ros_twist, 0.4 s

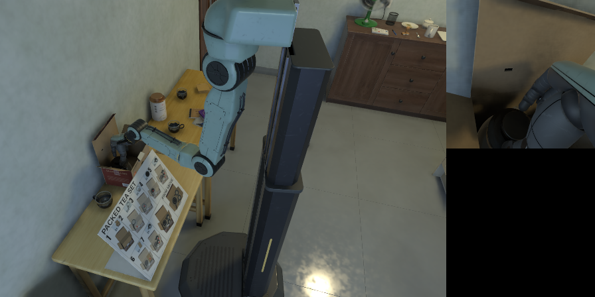R 579 -227 850, 19 18 -97, 68 -74 0, 34, tips 20 19 148, 20 92 150, 8 52 85, -13 49 76. Base. Camera 64 755 1881, 2 -73 -68, -100 -6 4

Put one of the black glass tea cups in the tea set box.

twist: {linear: {x: -0.002, y: 0.001, z: 0.045}, angular: {x: 0.00, y: 0.00, z: 0.00}}
gripper: {position: 0.033}
thumb: {thumb_x: 0.000, thumb_y: 0.003, thumb_z: 0.000}
index: {index_x: 0.000, index_y: 0.000, index_z: 0.000}
middle: {middle_x: 0.000, middle_y: 0.001, middle_z: 0.004}
ring: {ring_x: 0.000, ring_y: 0.000, ring_z: 0.008}
cmd_vel: {linear: {x: 0.000, y: 0.000}, angular: {z: 0.000}}
